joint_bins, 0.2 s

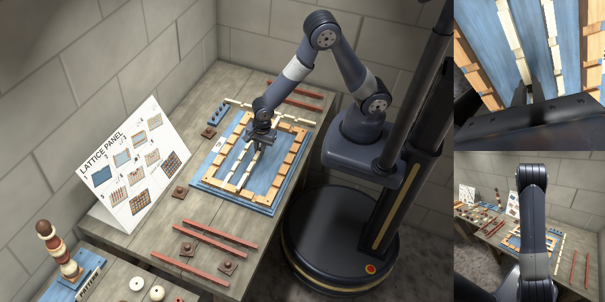R joints -33 44 102 -1 34 -57, 392 215 62, 0 -1 -100, 100 0 0, 13. Torso joints 539. Base. Camera 35 1237 1227, 30 -61 -73, -90 -43 -1

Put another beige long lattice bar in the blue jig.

128 132 128 128 125 128 1 128 128 128 128
